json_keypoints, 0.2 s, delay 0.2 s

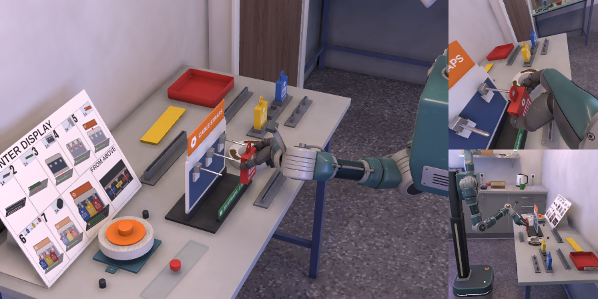R 529 -137 892, 82 -3 -58, -3 -100 2, 52, tips 15 11 124, 23 78 126, 6 78 125, -10 43 56, -22 41 51. Base. Camera -11 1247 1893, 34 -76 -55, -91 -41 0
{"arm": {"points": [430.7, -132.7, 961.2, 529.7, -100.6, 891.3, 527.5, -173.0, 892.5], "thumb": [15.2, 10.8, 124.4], "index": [23.4, 78.4, 125.5], "middle": [6.3, 78.2, 125.0], "ring": [-10.4, 42.9, 55.6], "little": [-21.9, 41.4, 51.1]}, "base": [0.0, 0.0, 0.000]}

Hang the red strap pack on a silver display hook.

{"arm": {"points": [441.1, -134.1, 962.4, 540.0, -109.9, 892.7, 538.3, -167.4, 894.1], "thumb": [15.7, 26.7, 122.6], "index": [23.4, 71.6, 125.1], "middle": [6.0, 70.4, 123.2], "ring": [-10.7, 42.5, 55.9], "little": [-21.1, 40.5, 52.0]}, "base": [0.1, -0.2, 0.000]}
